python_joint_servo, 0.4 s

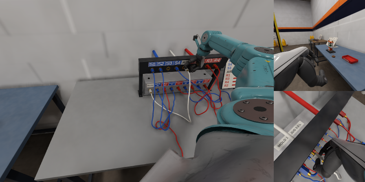R joints 66 85 -63 50 93 -80 94, 371 -715 1053, 51 44 -74, -42 -63 -66, 4, tips 17 33 107, 18 59 108, 7 45 63. L joints -32 38 38 134 22 -50 79, 393 475 1063, 68 -21 -71, -52 -81 -25, 17, tips 17 -25 106, 17 -70 107, 6 -44 74. Torso joints 387. Base. Head -42 42. Camera 104 -55 1450, 55 -50 -67, -67 -74 0
right.servo_j([1.155, 1.484, -1.095, 0.865, 1.615, -1.400, 1.636])
right.gripper.move(0.004)
right.move_thumb(0.017, 0.033, 0.107)
right.move_index(0.018, 0.059, 0.108)
right.move_middle(0.007, 0.045, 0.063)
left.servo_j([-0.562, 0.668, 0.659, 2.340, 0.384, -0.871, 1.376])
left.gripper.move(0.017)
left.move_thumb(0.017, -0.025, 0.106)
left.move_index(0.017, -0.070, 0.107)
left.move_middle(0.006, -0.044, 0.074)
torso.move(0.387)
base.move(0.000, 0.000, 0.000)
head.move(-0.731, 0.734)

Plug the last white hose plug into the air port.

right.servo_j([1.135, 1.510, -1.102, 0.909, 1.638, -1.382, 1.654])
right.gripper.move(0.000)
right.move_thumb(0.022, 0.056, 0.093)
right.move_index(0.023, 0.037, 0.092)
right.move_middle(0.007, 0.045, 0.062)
left.servo_j([-0.563, 0.668, 0.659, 2.341, 0.385, -0.870, 1.376])
left.move_index(0.017, -0.070, 0.108)
left.move_middle(0.006, -0.043, 0.074)
head.move(-0.728, 0.734)
